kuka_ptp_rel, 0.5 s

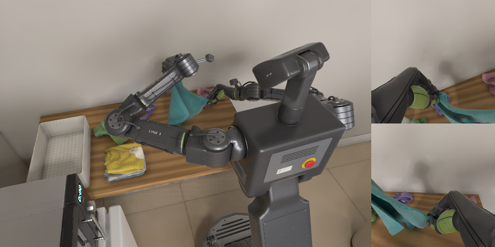R joints 56 27 -69 122 19 -65 108, 457 81 1045, 12 75 -65, 99 -9 9, 0, tips 14 38 125, 20 52 126, 4 51 125, -12 47 121, -27 49 109. L joints 92 58 -59 130 56 -98 69, 467 225 1214, 33 1 -94, -94 -14 -33, 0, tips 14 -37 126, 21 -51 126, 4 -51 126, -12 -47 122, -28 -49 109. Torso joints 468. Base. Camera -444 442 1863, 68 -19 -71, -29 -95 -3

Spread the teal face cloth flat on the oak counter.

R: PTP_REL {A1 10.93, A2 2.01, A3 0.81, A4 5.28, A5 13.58, A6 -10.94, A7 -8.64}
R: GRIP(0.4)
L: PTP_REL {A1 -3.00, A2 9.18, A3 4.69, A4 2.03, A5 11.21, A6 9.40, A7 -8.39}
L: GRIP(0.1)
